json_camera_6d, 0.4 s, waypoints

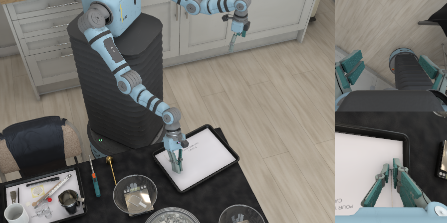R 44 238 1711, 12 95 27, -82 25 -51, 8. L 332 -331 1962, 0 65 76, -46 68 -57, 120. Camera 1490, 0 -65 -76
{"right": {"position": [0.044, 0.238, 1.711], "rotation": [0.559, 0.163, -0.813, -0.821, 0.250, -0.514], "gripper": 0.008}, "left": {"position": [0.332, -0.331, 1.962], "rotation": [0.887, 0.351, -0.301, -0.462, 0.676, -0.575], "gripper": 0.120}}

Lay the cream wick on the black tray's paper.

{"right": {"position": [0.044, 0.242, 1.716], "rotation": [0.554, 0.159, -0.817, -0.823, 0.255, -0.508], "gripper": 0.022}, "left": {"position": [0.332, -0.331, 1.962], "rotation": [0.887, 0.351, -0.300, -0.462, 0.675, -0.575], "gripper": 0.120}}
